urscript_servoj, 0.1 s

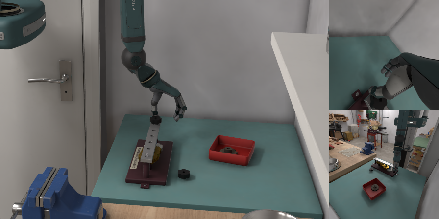R joints -19 67 110 -34 0, 523 177 99, 0 0 -100, 95 32 0, 45, tips 25 16 124, 22 76 125, 4 76 125. Torso joints 936. Camera 638 -1455 775, -7 93 -37, 100 9 3
servoj([-0.3325, 1.1654, 1.9267, -0.5974, 0.0081])
rq_move(134)
set_thumb([0.025, 0.016, 0.124])
set_index([0.022, 0.076, 0.125])
set_middle([0.004, 0.076, 0.125])
set_torso([0.936])

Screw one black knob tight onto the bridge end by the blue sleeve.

servoj([-0.3068, 1.1667, 1.9147, -0.5871, 0.0014])
rq_move(152)
set_thumb([0.017, 0.023, 0.124])
set_index([0.022, 0.077, 0.125])
